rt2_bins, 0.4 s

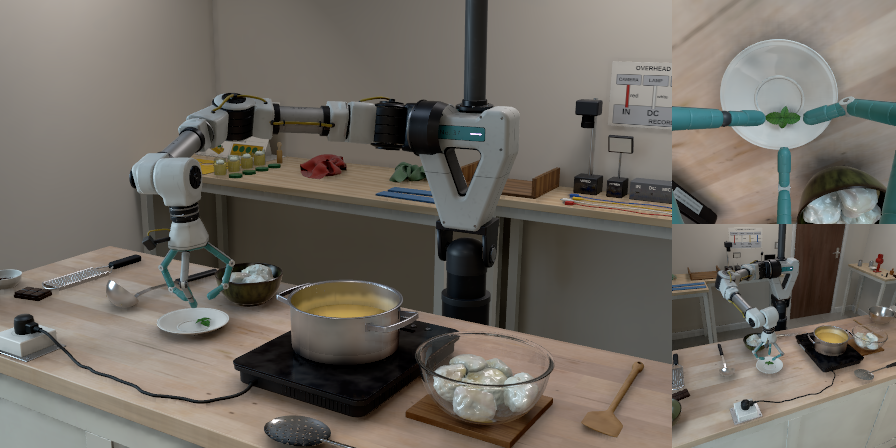R 590 -371 35, -7 5 -100, -88 -48 4, 45, tips 0 -29 168, 25 15 168, -25 15 168. Base. Camera 1867 721 646, -83 -49 -25, -51 86 -1

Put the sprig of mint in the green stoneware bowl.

0 122 133 129 134 139 137 188 128 128 128 128 128 128 128 128 128 128 128 128
